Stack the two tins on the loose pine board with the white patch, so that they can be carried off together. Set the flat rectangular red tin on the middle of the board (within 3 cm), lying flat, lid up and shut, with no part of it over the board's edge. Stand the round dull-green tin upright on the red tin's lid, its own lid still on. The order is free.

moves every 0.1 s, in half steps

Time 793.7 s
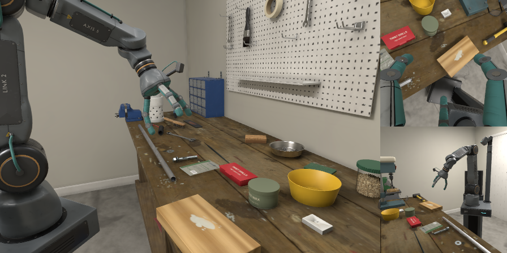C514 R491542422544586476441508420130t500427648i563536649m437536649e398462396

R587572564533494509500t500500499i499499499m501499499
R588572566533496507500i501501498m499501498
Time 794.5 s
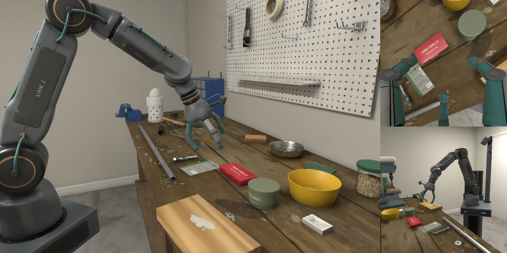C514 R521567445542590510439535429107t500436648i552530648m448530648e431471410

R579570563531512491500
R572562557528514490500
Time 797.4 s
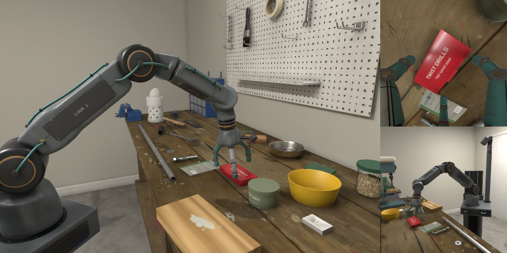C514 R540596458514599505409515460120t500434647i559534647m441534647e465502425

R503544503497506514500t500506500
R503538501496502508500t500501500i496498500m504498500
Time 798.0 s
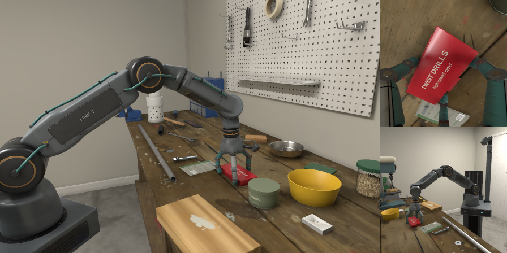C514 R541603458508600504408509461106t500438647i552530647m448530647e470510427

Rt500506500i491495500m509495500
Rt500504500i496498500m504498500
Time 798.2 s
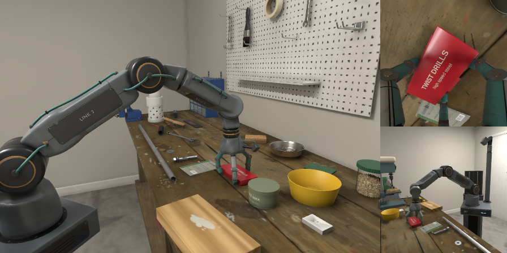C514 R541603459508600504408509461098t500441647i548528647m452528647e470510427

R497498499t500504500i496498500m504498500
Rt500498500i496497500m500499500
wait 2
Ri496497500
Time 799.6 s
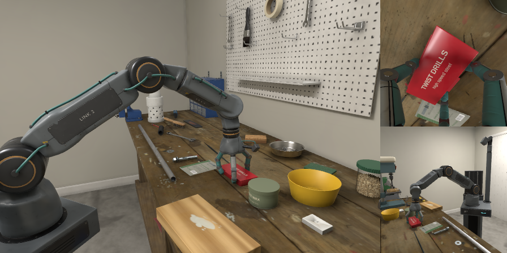C514 R541603458508600504408509462087t500442646i539526646m459526646e470509427

hold
hold
hold
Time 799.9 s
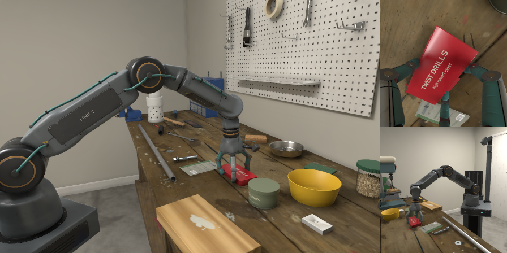C514 R541603458508600503408509461084t500442646i536526646m462526646e470510427

R500490500
R500480500
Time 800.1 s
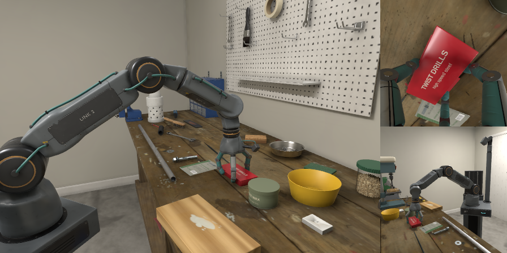C514 R541603459508600503408508461083t500442646i535526646m462526646e470510427

R500462500
R497446497
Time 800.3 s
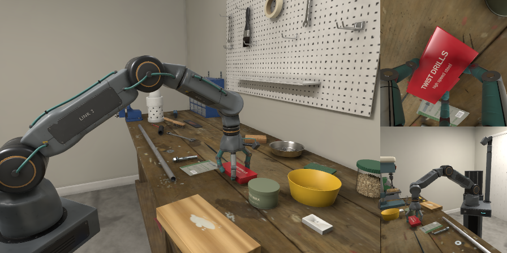C514 R541600459508600503408509461082t500442646i535527646m463526646e470509427

R493428486500498500500
R485422471500496500500
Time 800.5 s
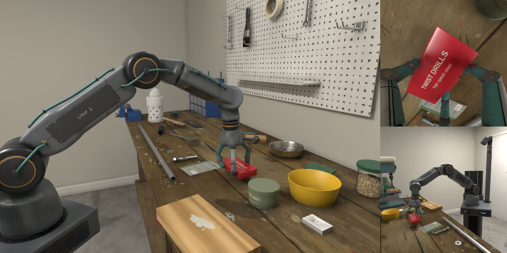C514 R540594457508600503408509461082t500442646i535527646m463526646e468506426

R474428441500494500500
R462442416500492500500
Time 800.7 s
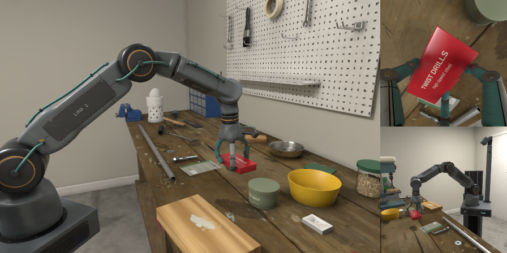C514 R538589453508600504409509459082t500442646i535527646m463526646e466501423

R452458392500490500500
R446472382500490500500i492487497
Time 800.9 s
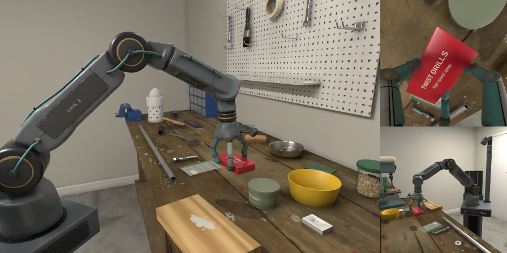C514 R534586443508600504410509457082t500442646i535527646m463526646e462495418

R444484378500490500500
R443492376500492500500
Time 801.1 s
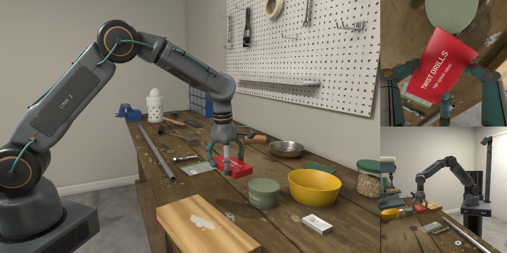C514 R529585433508600504412509454082t500442646i535526646m463526646e457489412

R443496376500492500500
R443496376
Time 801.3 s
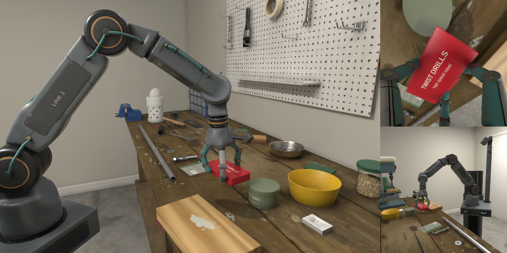C514 R524585422508600505413509452082t500442646i535526646m463526646e454484407

R443496376498496501500
R444496378498496501500
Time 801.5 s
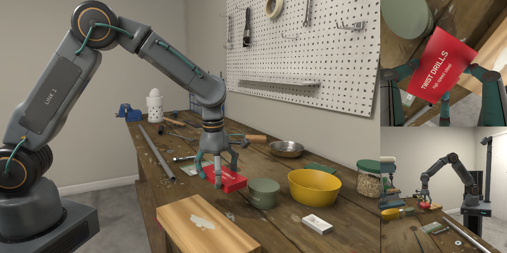C514 R519585411508600505413509451082t500442646i535526646m463526646e450481401

R444496378
R445498380
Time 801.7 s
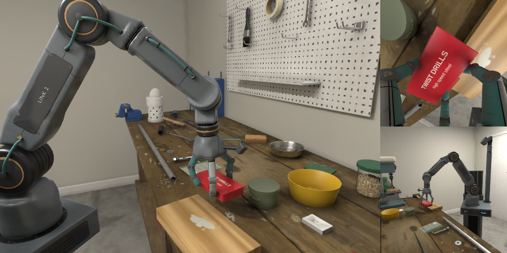C514 R515585401508600505414509450082t500442646i535526646m463526646e446478396

R446500382
R448504389
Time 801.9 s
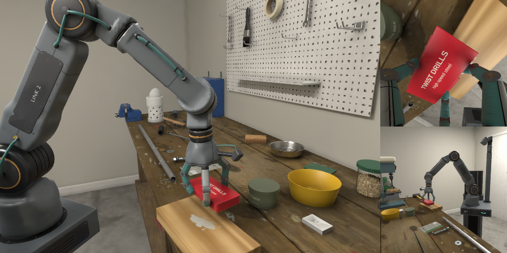C514 R510585391508600505414509450082t500442646i535526646m463526646e443476392

R456508403500502500500
R464512420
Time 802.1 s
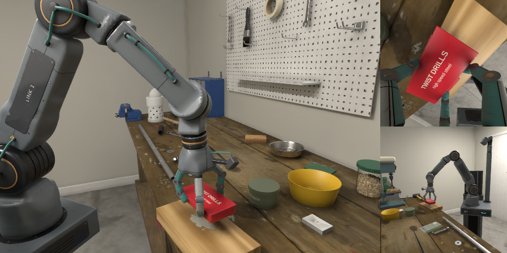C514 R506586382508600505414509450082t500442646i535526646m463526646e441475388

R475516443i493486498
R482518464
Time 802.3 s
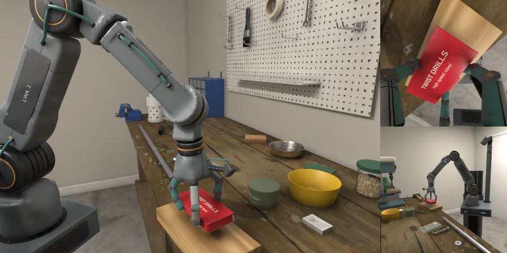C514 R504588378508600505413509451082t500442646i535526646m464526646e440474385

R491514482
hold
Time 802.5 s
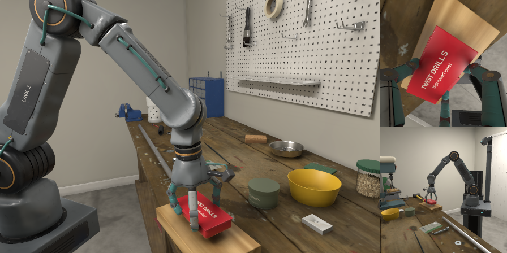C514 R503589376508600505414509451082t500442646i535526646m464526646e440475384

R500500500
hold
Rm506490498
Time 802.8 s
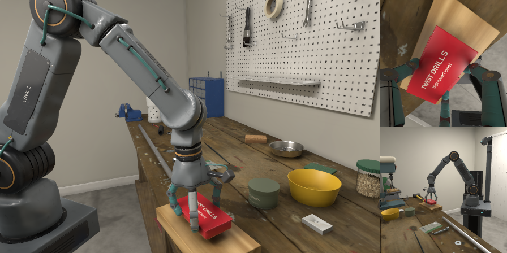C514 R503590376508600505413509451082t500442646i536526646m464526646e441475384

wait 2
R498496501
R498498501
R498508501500502500500
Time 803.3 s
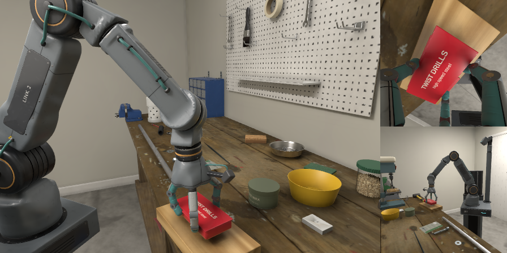C514 R503590376508600505413509451082t500442646i536526646m464526646e441475384

R498516501
R498520501500504500500
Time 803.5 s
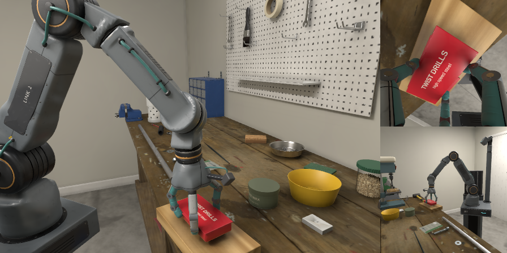C514 R503592376508600505413509451082t500442646i536526646m464526646e442475384

R498520501500502500500t500512500i493492498m505493499
R498512501t500504500i498497500m501497500
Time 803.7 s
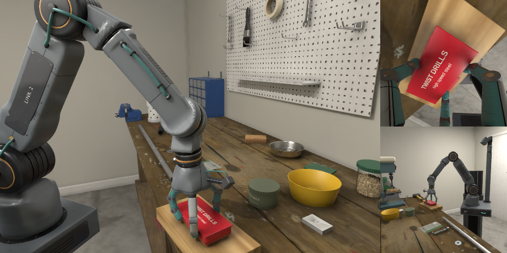C514 R503594376508600504413509452082t500442646i535526646m464526646e443476384

R498506501t500499500i501500500m499501500
Rt500497500i503501500m497501500
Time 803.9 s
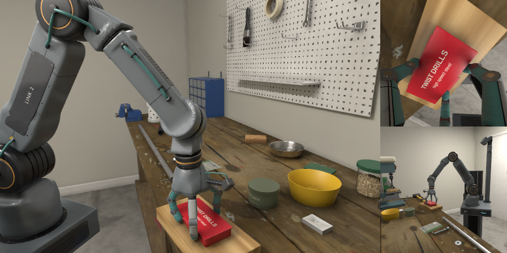C514 R503594376508600504413509452085t500440646i536527646m463527646e443476383

Rt500495500i505502500m495502500
Rt500485500i523509500m478509500
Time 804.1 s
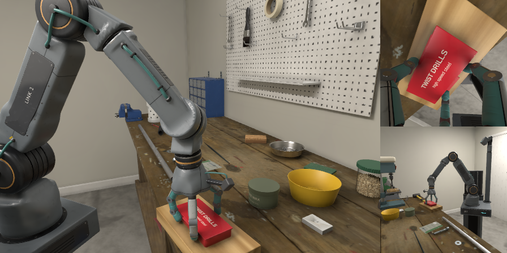C514 R503594376508600504413509452091t500437646i539528646m460528647e443476383

Rt500485500i523508500m479508500
Rt500494500i516505500m485505500
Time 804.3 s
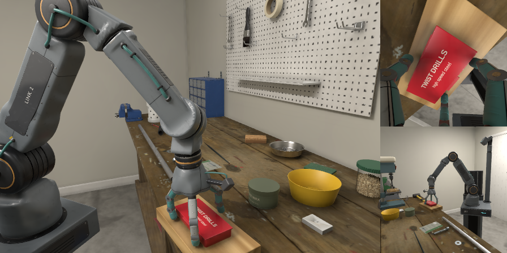C514 R503594376508600504413509452122t500425646i556534647m444534647e443476383

Rt500505500
R501494502i501499500
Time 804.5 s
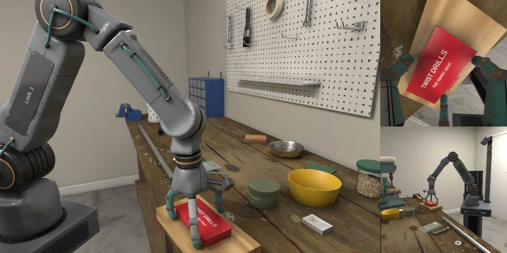C514 R503594376508600504413509452122t500430647i558535647m442535647e443476383

R501486502
R501474502
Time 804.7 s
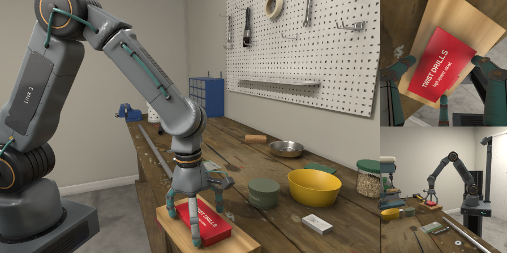C514 R503593376508600504413509452120t500432646i559534647m442535647e443476384

R498462501
R507450506501500497500m500499500
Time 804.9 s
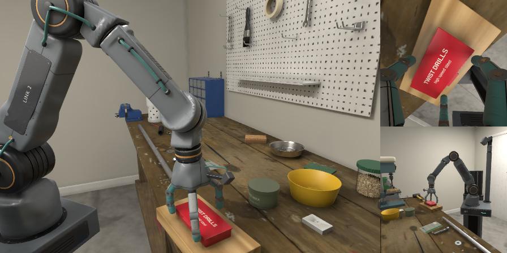C514 R503590376508600504413509452120t500432646i559534647m442535647e441475384

R516444515505498492500
R534448530509496484500
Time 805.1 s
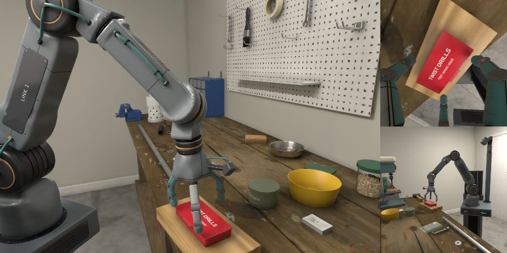C514 R505585377510599506413512452120t500432646i559534647m442534647e439474385

R549456541514494475500
R567466554519494470500
